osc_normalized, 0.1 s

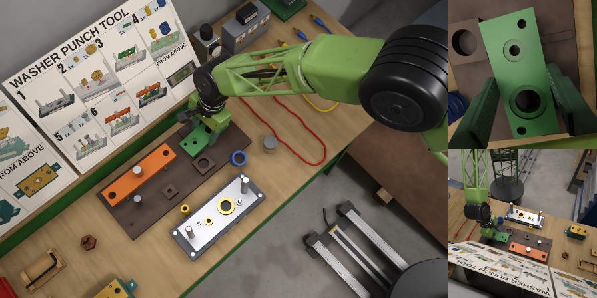R 1055 -105 40, 10 24 -97, 93 -38 0, 56. Camera 817 308 1118, 15 -34 -93, -92 -39 0

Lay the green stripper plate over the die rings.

[-0.048, 0.073, 0.090, 0.000, 0.001, -0.007, 0.12]
